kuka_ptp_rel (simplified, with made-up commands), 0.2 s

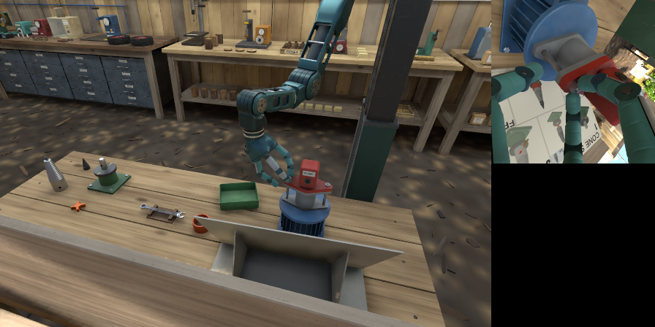R joints -67 27 74 4 -102 -107, 146 424 202, -70 6 -71, -71 7 70, 34, tips 0 -47 153, 13 8 152, -12 7 152. Torso joints 834. Base. Camera 50 1076 692, 27 -78 -56, -95 -32 -1

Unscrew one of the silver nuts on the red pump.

PTP_REL {A1 -2.07, A2 5.97, A3 -10.58, A4 -0.62, A5 3.99, A6 -14.68}
GRIP(19.3)
SET_index({index_x -3.3, index_y -1.7, index_z -0.2})
